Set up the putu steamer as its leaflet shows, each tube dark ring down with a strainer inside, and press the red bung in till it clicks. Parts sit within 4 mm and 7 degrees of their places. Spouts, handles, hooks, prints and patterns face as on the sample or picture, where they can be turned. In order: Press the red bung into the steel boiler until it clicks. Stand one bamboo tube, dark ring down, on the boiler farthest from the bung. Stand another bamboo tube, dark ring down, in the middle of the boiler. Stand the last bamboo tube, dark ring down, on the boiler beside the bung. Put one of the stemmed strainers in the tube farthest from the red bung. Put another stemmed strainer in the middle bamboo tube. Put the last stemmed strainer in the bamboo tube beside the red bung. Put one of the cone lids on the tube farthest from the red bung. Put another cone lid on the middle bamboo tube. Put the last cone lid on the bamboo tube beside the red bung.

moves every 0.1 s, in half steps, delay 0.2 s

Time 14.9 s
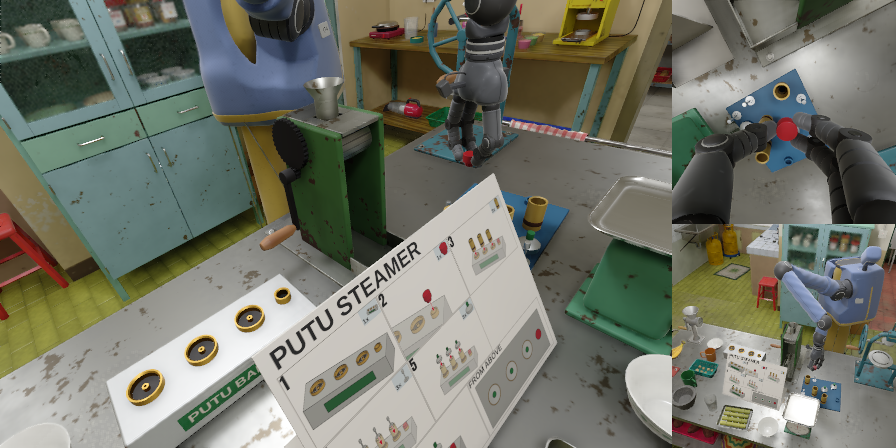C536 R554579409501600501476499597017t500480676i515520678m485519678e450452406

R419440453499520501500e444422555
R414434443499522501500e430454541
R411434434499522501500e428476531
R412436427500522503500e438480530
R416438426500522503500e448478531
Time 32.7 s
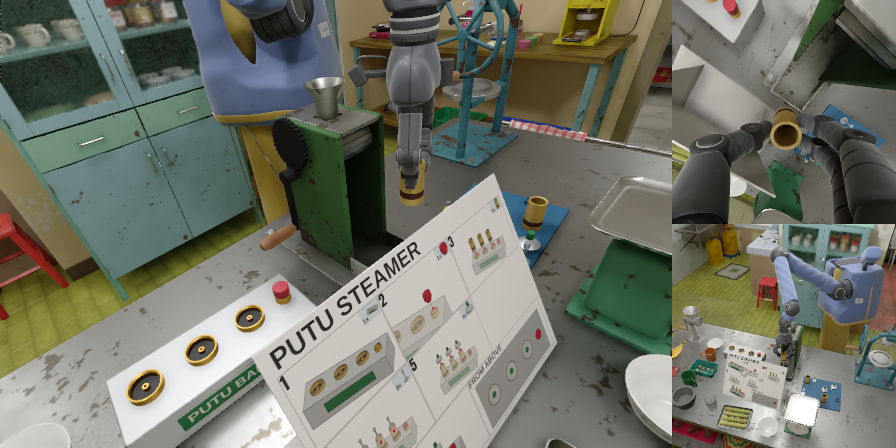C536 R514566368501600500531499595027t500475676i515525678m485525678e418443418

R381520440499528501500
R383520441499528501500
R383518441499528501500
R381518440497526503500
R381518440497524503500
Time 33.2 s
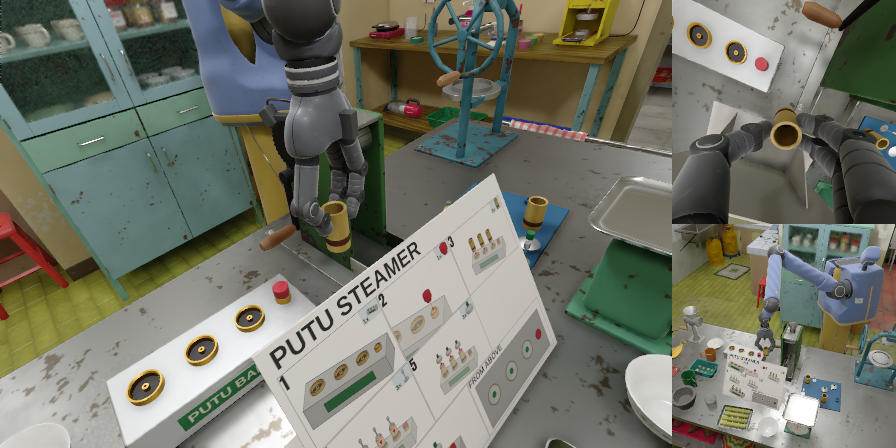C536 R486572353501600500552499585027t500475676i515525678m485525678e406445421

R383518441499522501500
R384518440499520501500
R384518440499520501500
R384518443499518501500
R383520441499512501500
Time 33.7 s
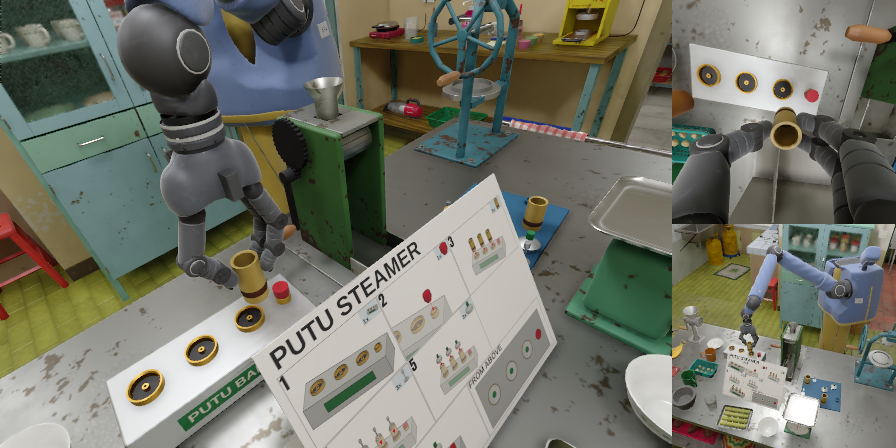C536 R455578335500600500569499572027t500475676i515525678m485525678e398448423

R387524443499506501500
R399528448
R416532456497502503500
R448532474
R475528488
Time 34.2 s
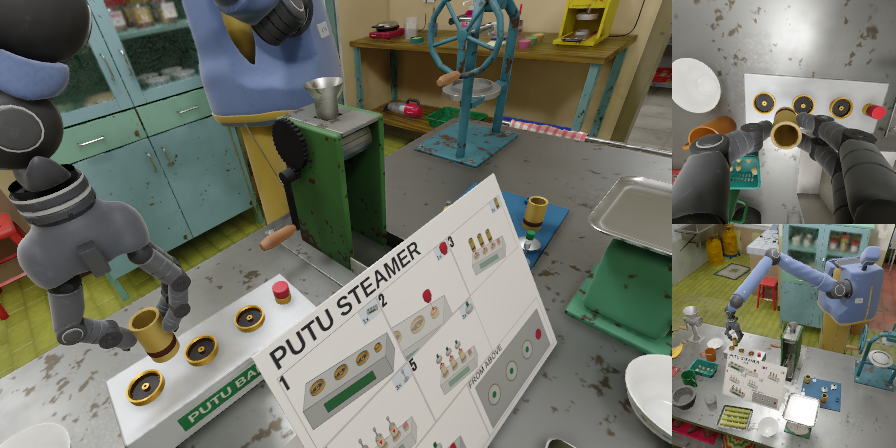C536 R423586318501600501576499565027t500475676i515525678m485525678e396456420

R493516499
R500504503
hold
hold
hold
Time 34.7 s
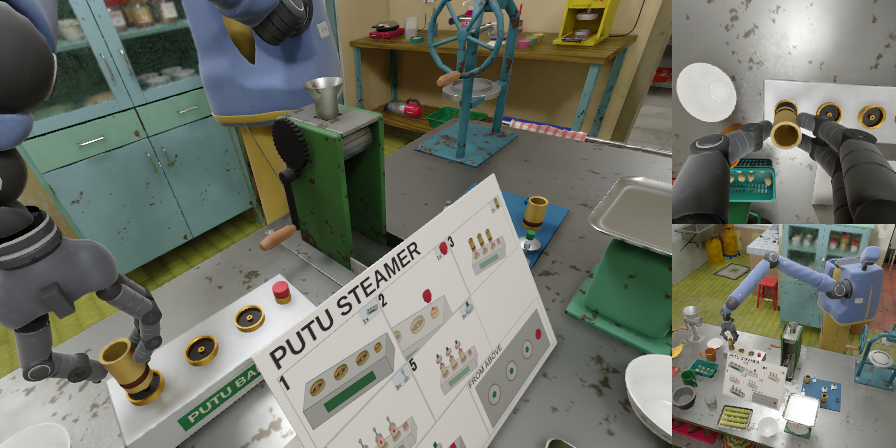C536 R418591315500600500577500564027t500475676i515525678m485525678e395458418

hold
R503498503
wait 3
R500498503
R500504503
R499508504
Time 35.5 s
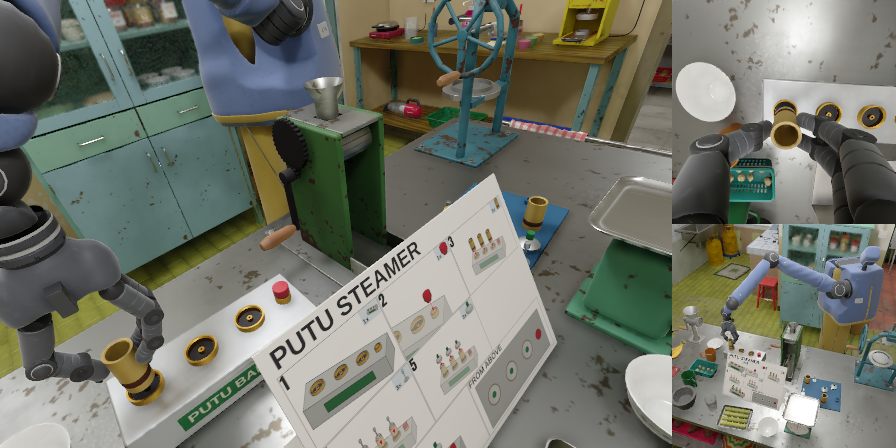C536 R418592315499600500576501564027t500475676i515525678m485525678e396458418

R499508504
R499506504
R500508503
R500508503
R500508503
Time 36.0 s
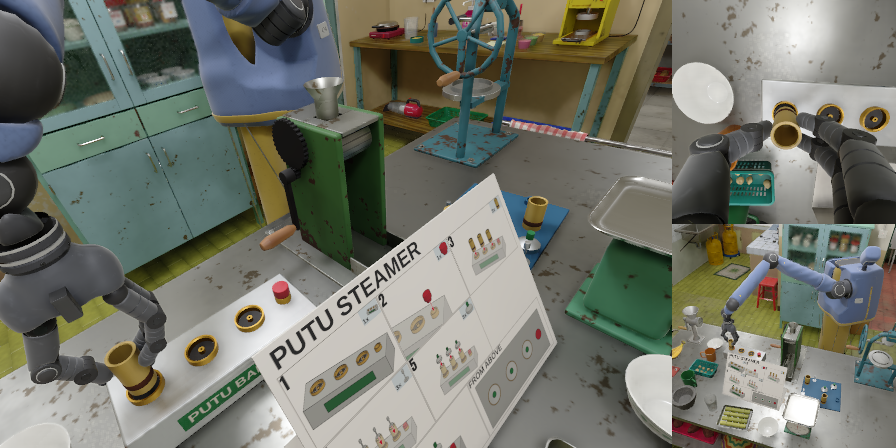C536 R418594315499600500576501564027t500475676i515525678m485525678e395460418

R500508503
R500508503
R500506503
R501504501
R501504501
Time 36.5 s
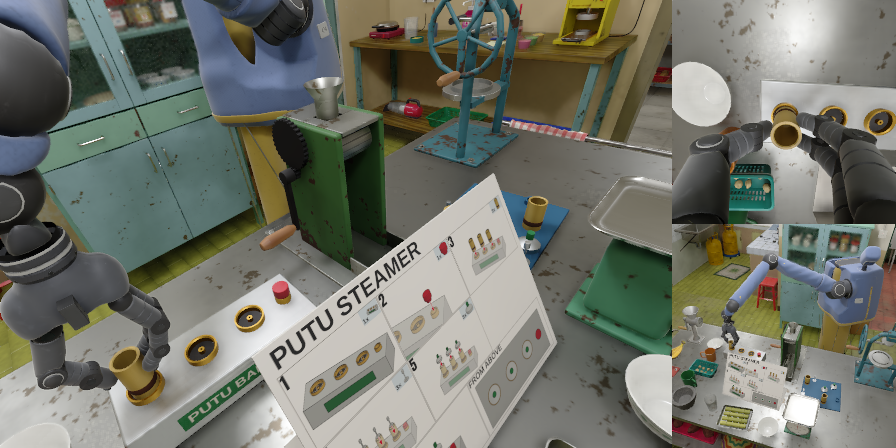C536 R418597315499600500576501564027t500475676i515525678m485525678e395461417

R500504503
R500496503
hold
hold
hold
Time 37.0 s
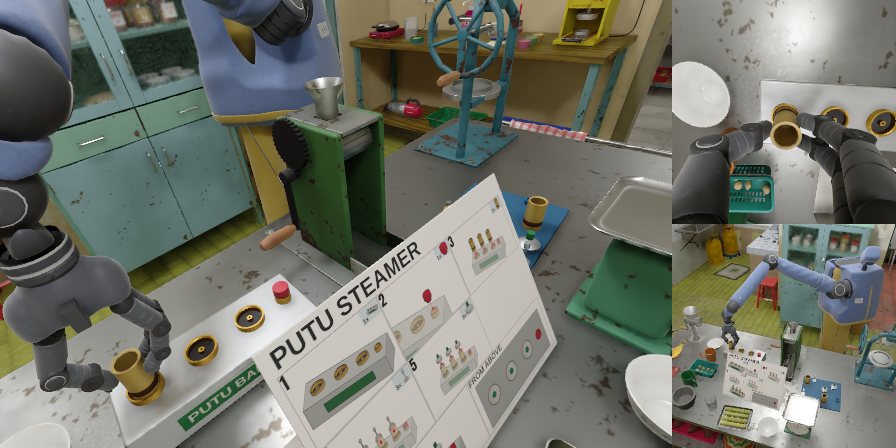C536 R418598315499600500576501564027t500475676i515525677m485525678e395461417

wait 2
Rt500505498i500496499m500496499
Rt500501500i500499500m500499500
Rt500499500i500501500m500501500
Rt500498500i500503500m500503500
Rt500497500i500504500m500504500
Rt500496500i500504500m500504500
Ri500502500
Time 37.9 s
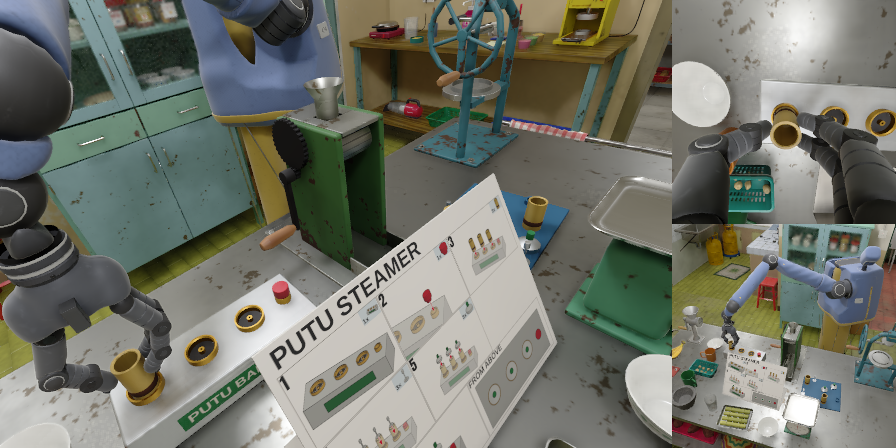C536 R418598315499600500576501564032t500473677i515527678m485527678e395461417

Rt500497500i500501500
R502492504t500495500i500505500m500505500
R500478503t500495500
R503458503
R509434505
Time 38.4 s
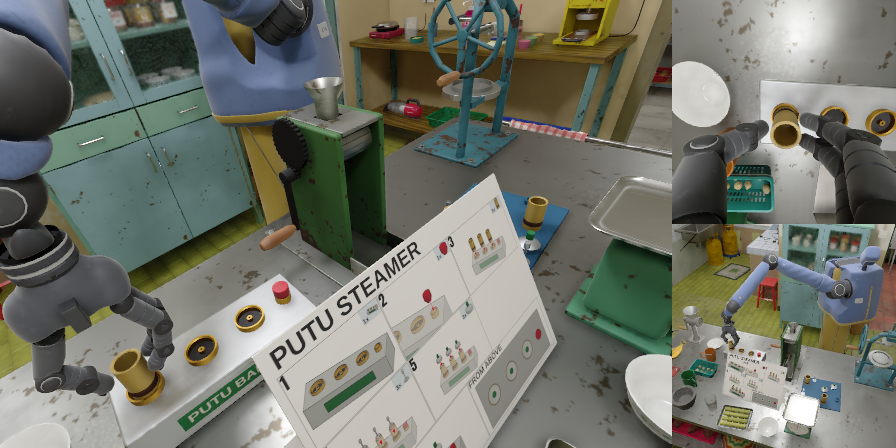C536 R418597316499600500576501564043t500466677i515532678m485532678e395460417

R526420516
R559422533
R591434548501496499500
R609450556501490499500
R613464557500486500500
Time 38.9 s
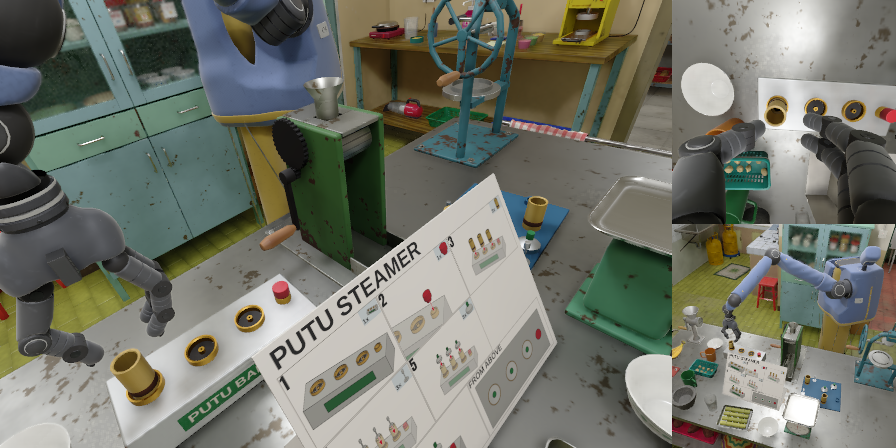C536 R424582319499600499577501564048t500464677i515534678m485534678e396452422

R617472559501484499500
R617474559501482499500
R616476560503482500500
R617476561501480499500
R619476560501478499500
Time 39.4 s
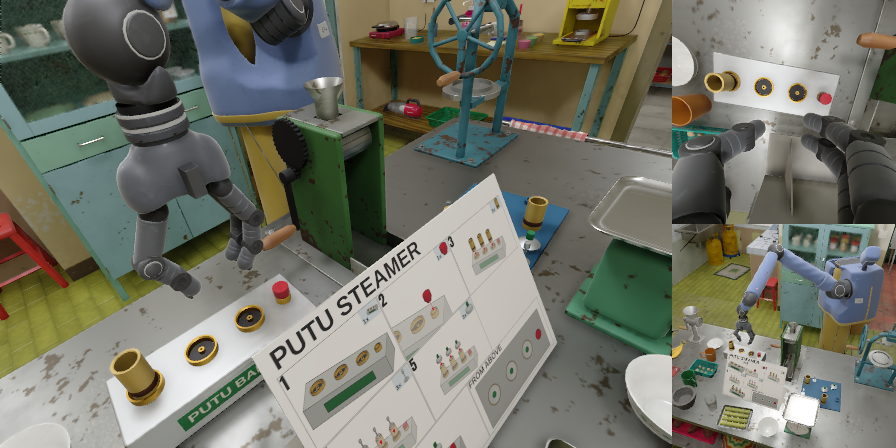C536 R457571336499600499566501575048t500464677i515534678m485534678e401443425

R616476560501476499500
R614476562501474499500
R617476561501474499500
R617474561501474499500
R616474560501472499500
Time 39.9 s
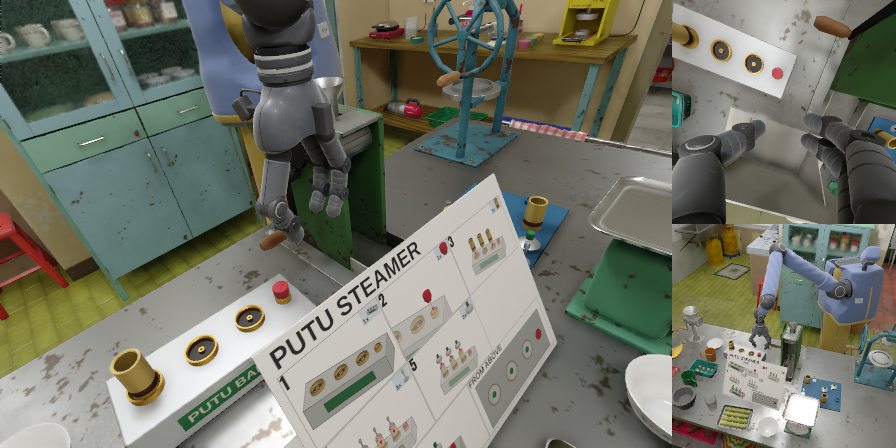C536 R488566352499600499549501587048t500464677i515534678m485534678e412439423

R616474560503472497500
R614476562503472497500
R613476560501472499500
R614474562501472499500e580488489
R614474562501474499500
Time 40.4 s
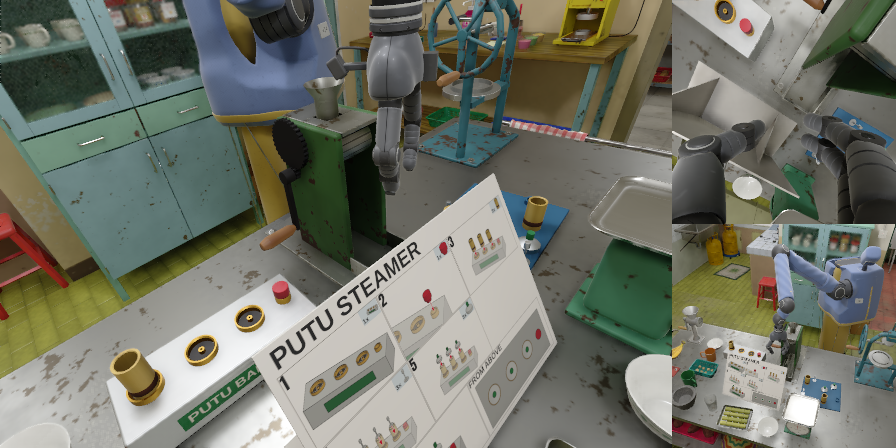C536 R519560368499600500525501597048t500464677i515534678m485534678e429437419

R614474562500474497500
R616474560500474497500
R616474560501474499500
R616474560501474499500
R614476559500476497500
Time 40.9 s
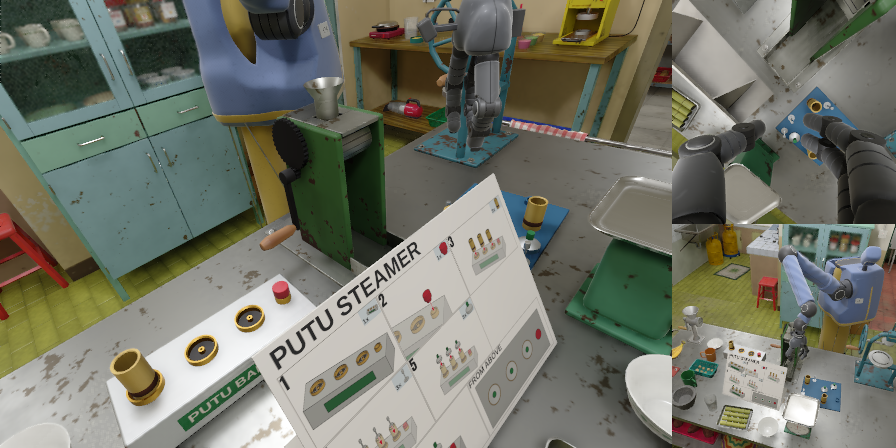C536 R547554382499600499503501600048t500464677i515534678m485534678e448432420

R613484560500478497500e599486520
R610504558501478496500e596510504
R603538554500480497500e590542482
R584574542501482499500e584556474
R562600530501484499500e575556474
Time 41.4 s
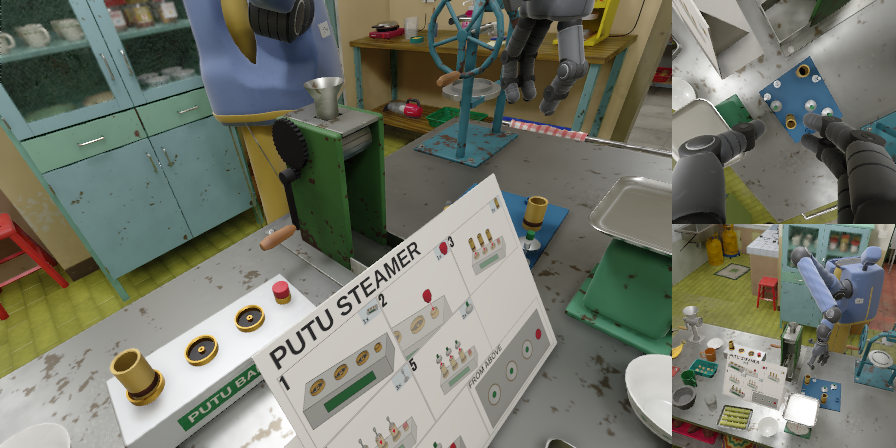C536 R581553400499600500479500598048t500464677i515534678m485534678e480430425

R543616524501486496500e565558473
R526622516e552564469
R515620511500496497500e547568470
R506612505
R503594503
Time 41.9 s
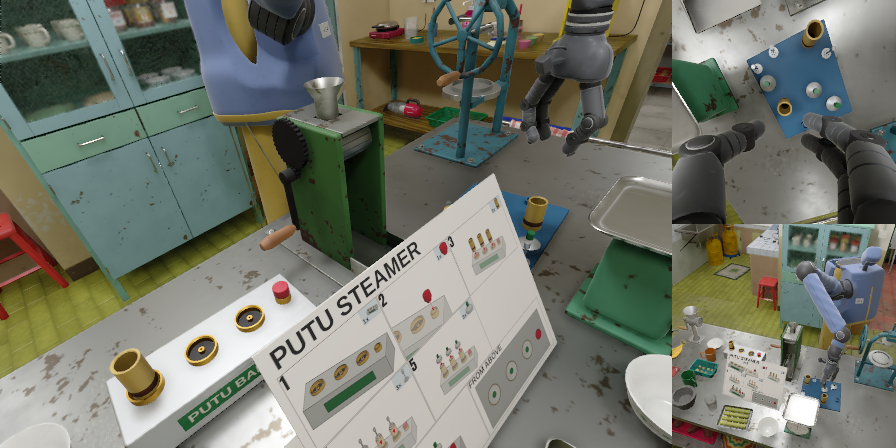C536 R594582407499600500468499595048t500464677i515534678m485534678e498444419

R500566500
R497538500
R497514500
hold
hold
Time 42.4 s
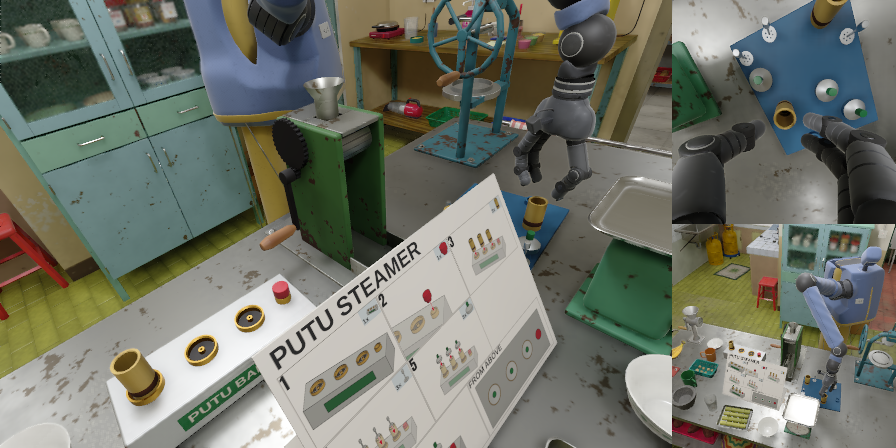C536 R595602408499600500468500595048t500464677i515534678m485534678e503452416

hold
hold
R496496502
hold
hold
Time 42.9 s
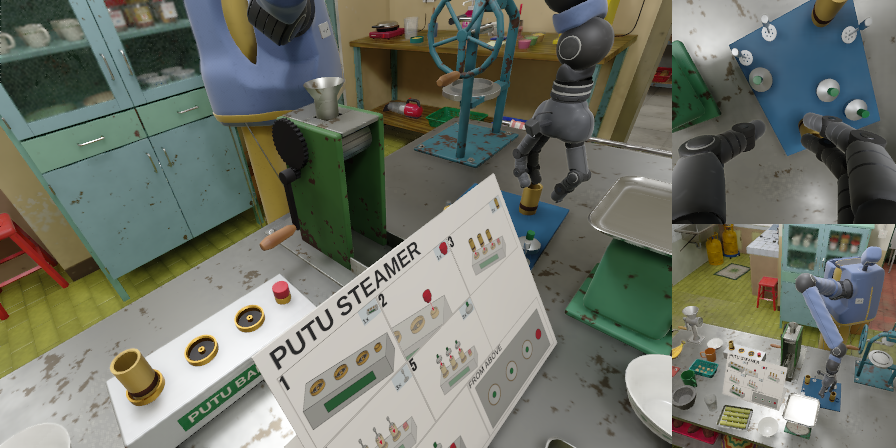C536 R595602407500600500468500595048t500464677i515534678m485534678e502452416

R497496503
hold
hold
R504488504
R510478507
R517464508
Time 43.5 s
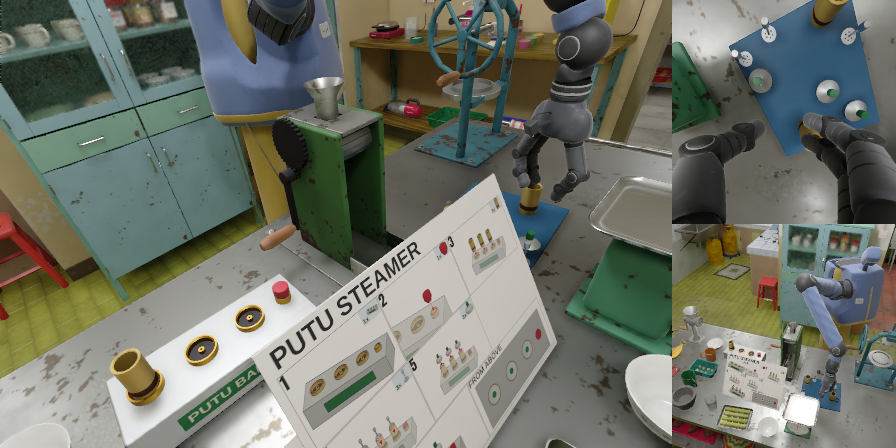C536 R595601407500600500468500595048t500464677i515534678m485534678e502452416

R522456509
R520458510
R514468508
R507480504
hold
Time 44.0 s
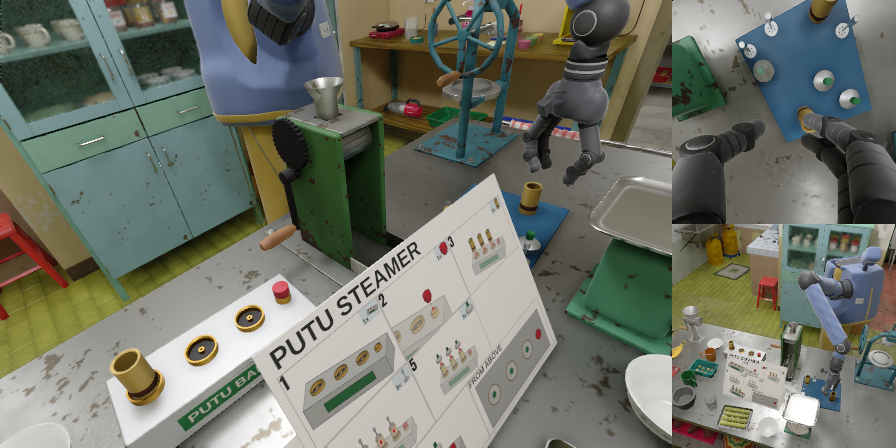C536 R600592409500600500468500595048t500464677i515534678m485534678e504448420

hold
hold
R499496504
hold
R499496504
R499496504
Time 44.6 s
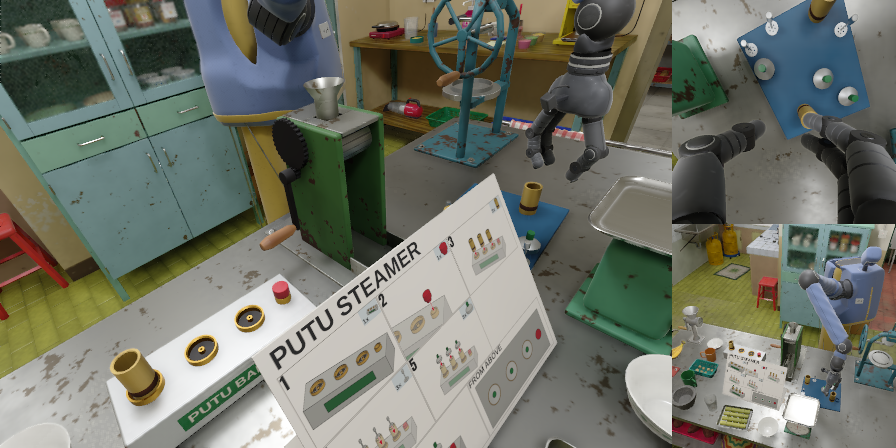C536 R601591409500600500468500595048t500464677i515534678m485534678e504447420

R499496504
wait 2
R496508516
R496522531
R495532544499500499500
R494538548
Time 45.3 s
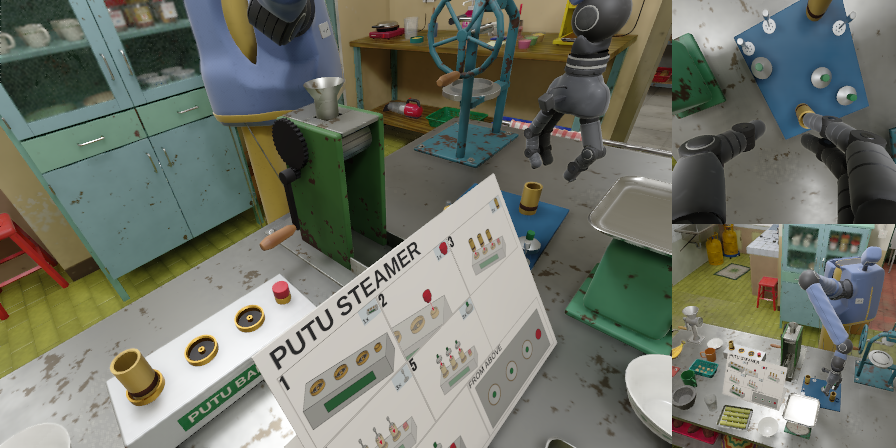C536 R601594413500600500468500595048t500464677i515534678m485534678e505448420

R493544546
R495550538
R497552524
R496552510t500504500i500496500m500496500
R497540503t500512500i500488500m500488500
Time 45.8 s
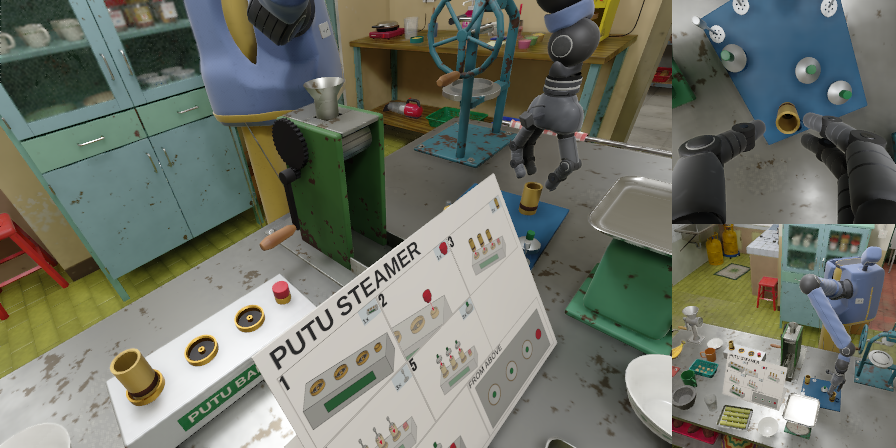C536 R599607422500600499468501595048t500464677i515534678m485534678e510454419

R497528500t500512500m500488500
R499512501t500502500i500499500m500498500
Rt500504498i500497499m500497499
Rt500508497i500494498m500495498
Rt500510497i500493498m500493498
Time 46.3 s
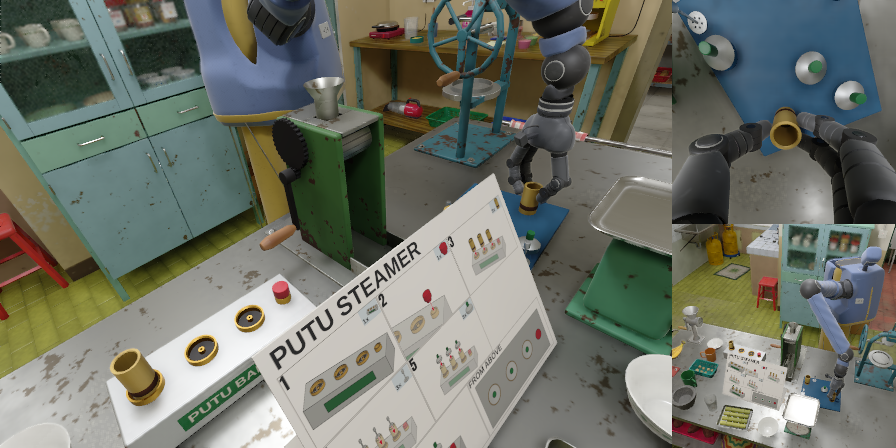C536 R599614422500600500468500595031t500473676i515526678m485526678e513457418

Ri500493498m500493498
hold
Rm500493498
hold
Ri500493498
hold
hold
R497498500
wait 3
R494484500
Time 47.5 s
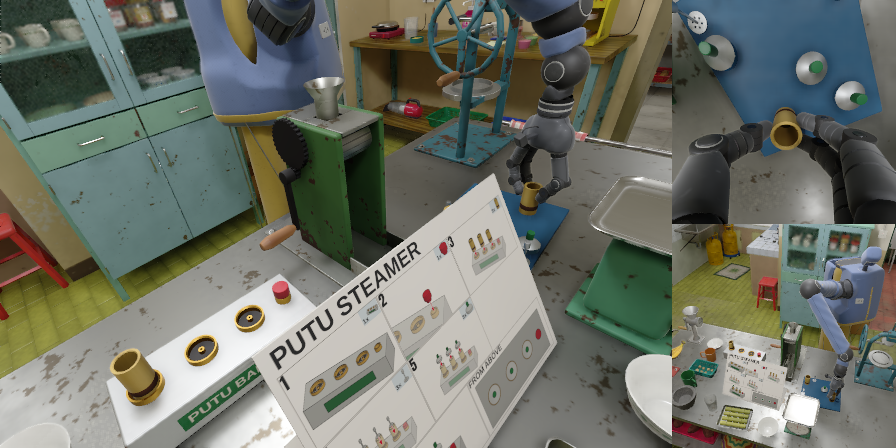C536 R599614422500600500468500595027t500475676i515525677m485525677e512458417

R489470498
R474452490
R455438481
R435426467
R419422458500504500500
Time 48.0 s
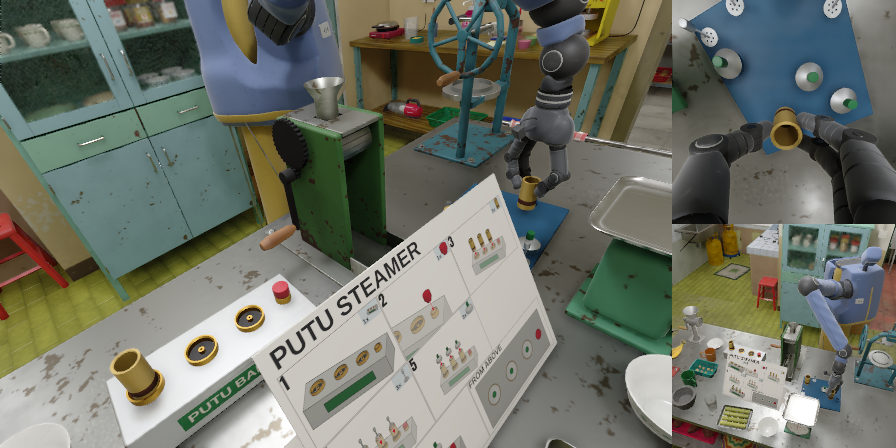C536 R594606419501600500468500595027t500475676i515525677m485525677e503453416

R413426456500506500500
R410434456500508503500
R413440456500512503500
R415446457500512503500
R415450454499512501500
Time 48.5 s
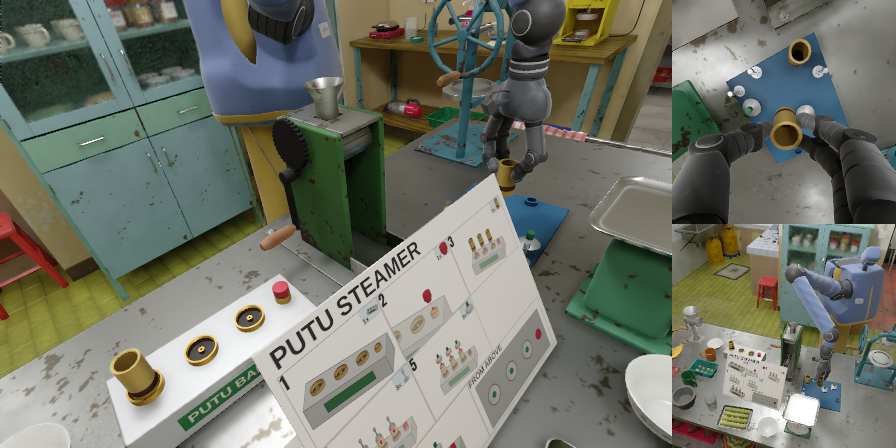C536 R574589408501600500472500596027t500475676i515525677m485525677e480447412

R412452454499514501500e422480508
R410452453499514504500
R410452453499516504500
R410456450499516501500
R404458448499518501500
